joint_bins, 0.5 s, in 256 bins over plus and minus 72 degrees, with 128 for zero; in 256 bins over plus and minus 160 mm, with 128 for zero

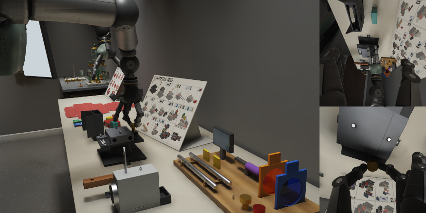R joints 87 -11 -109 70 -72 4 57, 486 118 100, -1 0 -100, -41 91 0, 22, tips 0 -21 144, 23 89 140, 0 19 146, -23 87 141. L joints -37 107 32 109 -63 35 -54, 453 354 279, -1 -48 -88, 100 0 -1, 126, tips 0 76 145, 23 -74 147, 0 -74 147, -23 -74 147. Torso joints 879. Base. Camera 207 -991 406, 33 92 -21, 94 -35 -5

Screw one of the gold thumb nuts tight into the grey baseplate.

128 128 128 129 129 128 231 15 128 128 128 128 128 128 128 128 128 128 128 128 128 128 128 128 128 128 128 255 128 128 128 128 128 128 128 128 128 128 128 128 128 128 128 128
